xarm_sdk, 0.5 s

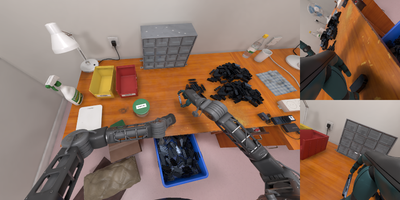R 487 -249 896, 25 29 -92, 96 5 28, 48, tips 15 4 124, 15 88 125, 6 45 63, -10 43 56. L 396 -151 786, 38 8 -92, -20 98 0, 27, tips 15 -18 124, 15 -76 125, 6 -43 75, -10 -40 66. Base. Head -9 63. Camera 222 -9 1472, 45 -7 -89, -15 -99 0
right.set_servo_cartesian([486.9, -249.3, 896.5, 163.2, -15.4, 97.5])
right.set_gripper_position(423)
right.move_thumb(15.1, 3.8, 124.3)
right.move_index(15.1, 87.9, 125.1)
right.move_middle(6.5, 45.3, 62.6)
right.move_ring(-9.9, 42.8, 55.6)
left.set_servo_cartesian([395.6, -150.9, 785.6, -180.0, 23.1, -168.2])
left.set_gripper_position(239)
left.move_thumb(14.9, -17.7, 124.4)
left.move_index(15.1, -75.8, 125.4)
left.move_middle(6.3, -43.4, 74.6)
left.move_ring(-10.1, -40.2, 66.5)
base.move(0.0, 0.0, 0.0)
head.move(-8.5, 63.1)

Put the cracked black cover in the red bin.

right.set_servo_cartesian([487.0, -249.5, 896.7, 163.2, -15.5, 97.5])
right.set_gripper_position(290)
right.move_thumb(15.2, 14.2, 124.4)
right.move_index(15.8, 76.1, 125.0)
right.move_middle(6.5, 44.9, 62.9)
right.move_ring(-9.9, 42.4, 55.9)
left.set_servo_cartesian([397.0, -148.7, 770.4, -179.9, 23.1, -168.2])
left.set_gripper_position(143)
left.move_thumb(15.0, -25.1, 124.4)
left.move_index(15.2, -67.2, 125.4)
left.move_middle(6.3, -43.5, 74.7)
left.move_ring(-10.1, -39.6, 66.0)
